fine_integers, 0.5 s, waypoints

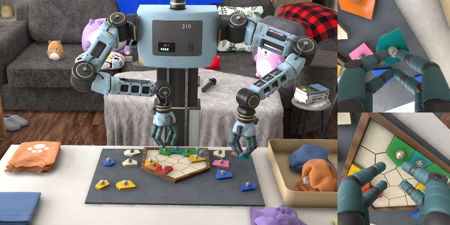R 249 -40 876, 5 5 -100, -55 83 1, 24, tips 19 -20 131, 19 20 131, -19 20 131, -19 -19 131. L 336 255 877, 5 -5 -100, 61 79 0, 10, tips 18 12 131, 19 -14 131, -19 -6 128, -19 6 128. Base. Camera 2037 26 1755, -92 -3 -39, -3 100 0
24949,-3974,87572,-8885,29444,500,2433,1857,-2013,13084,1857,2040,13108,-1857,1966,13097,-1857,-1941,13089,33627,25540,87706,9861,29136,-407,989,1850,1180,13051,1857,-1429,13060,-1857,-583,12806,-1857,619,12805,0,0,0

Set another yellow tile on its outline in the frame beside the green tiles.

30426,-8738,87525,-9113,29330,448,2437,1857,-1989,13078,1857,2024,13116,-1857,2007,13108,-1857,-1983,13101,31232,18517,88779,17317,25528,-652,0,1853,130,12649,1857,270,12360,-1857,153,12458,-1857,-120,12457,-22,16,2
